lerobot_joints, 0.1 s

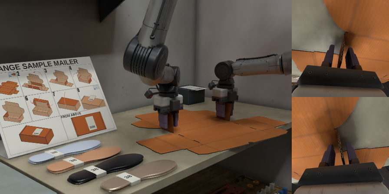R joints -3 14 -27 90 11 -81 24, 335 -177 832, 0 0 -100, 3 -100 0, 34. L joints 7 18 -51 88 18 -79 50, 324 104 832, 0 0 -100, 4 -100 0, 34. Torso joints 596. Base. Camera -760 857 1193, 84 -51 -20, -52 -85 -1
{"right_j1.pos": -3.2, "right_j2.pos": 13.9, "right_j3.pos": -26.6, "right_j4.pos": 90.1, "right_j5.pos": 11.1, "right_j6.pos": -80.9, "right_j7.pos": 24.2, "right_grip.pos": 36, "left_j1.pos": 7.4, "left_j2.pos": 18.5, "left_j3.pos": -50.9, "left_j4.pos": 88.1, "left_j5.pos": 17.8, "left_j6.pos": -78.8, "left_j7.pos": 49.8, "left_grip.pos": 36, "t1.pos": 596.5, "forward.pos": 0.0, "left.pos": 0.0, "turn_left.pos": 0.0}

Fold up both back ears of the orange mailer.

{"right_j1.pos": -3.3, "right_j2.pos": 14.0, "right_j3.pos": -26.6, "right_j4.pos": 90.1, "right_j5.pos": 11.1, "right_j6.pos": -80.9, "right_j7.pos": 24.1, "right_grip.pos": 0, "left_j1.pos": 7.3, "left_j2.pos": 18.5, "left_j3.pos": -50.9, "left_j4.pos": 88.3, "left_j5.pos": 17.8, "left_j6.pos": -78.9, "left_j7.pos": 49.8, "left_grip.pos": 0, "t1.pos": 596.4, "forward.pos": 0.0, "left.pos": -0.2, "turn_left.pos": 0.0}
